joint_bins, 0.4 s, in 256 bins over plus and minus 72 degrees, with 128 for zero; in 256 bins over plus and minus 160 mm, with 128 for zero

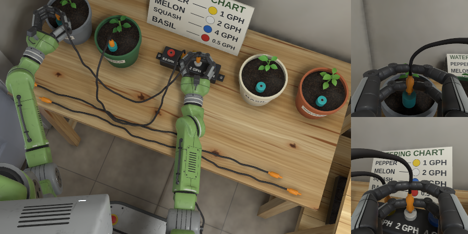R joints -16 -5 36 56 28 5 60, 715 -24 886, 97 24 1, 24 -97 -1, 0, tips 19 -6 128, 18 6 129, -18 12 128, -18 -11 129. L joints 36 -7 36 76 87 -46 34, 653 423 982, 100 -3 3, -3 -100 1, 0, tips 18 9 129, 18 -7 130, -18 -11 128, -18 13 128. Torso joints 641. Base. Camera 102 -175 2226, 27 10 -96, 36 -93 0

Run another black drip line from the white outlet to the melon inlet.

128 137 110 135 116 130 139 0 128 128 128 128 128 128 128 128 128 128 128 128 128 130 122 125 133 130 120 0 128 128 128 128 128 128 128 128 128 128 128 128 128 128 128 128
